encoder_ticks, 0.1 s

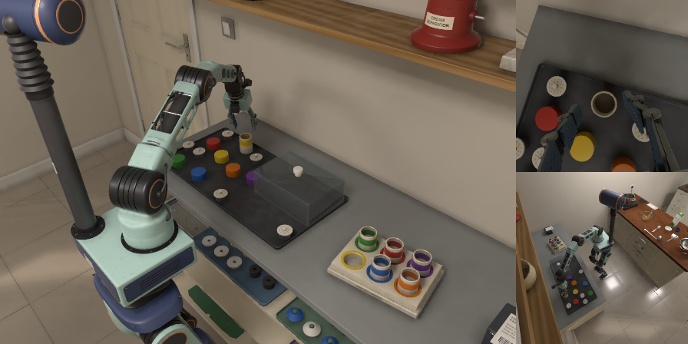R joints -28 64 9 51 -10 45 5, 683 398 932, 29 18 -94, 52 -85 0, 71. Torso joints 412. Base. Camera -310 -869 1865, 52 62 -59, 75 -66 -5
1735,2778,2148,2634,1931,2559,2100,71,412,0,0,2048

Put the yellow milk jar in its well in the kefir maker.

1734,2790,2147,2633,1931,2548,2100,71,412,0,0,2048
